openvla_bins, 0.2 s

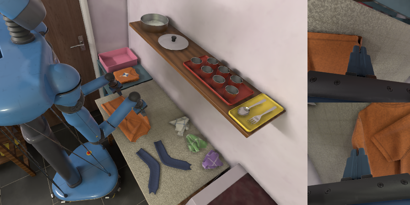R -79 77 1286, 18 49 86, -75 63 -20, 3. L -285 -75 1492, 17 48 86, 75 -62 20, 2. Base. Camera 1147, 7 -66 -75

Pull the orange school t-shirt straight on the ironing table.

118 134 123 133 133 124 8 124 130 126 133 133 124 6 128 128 128
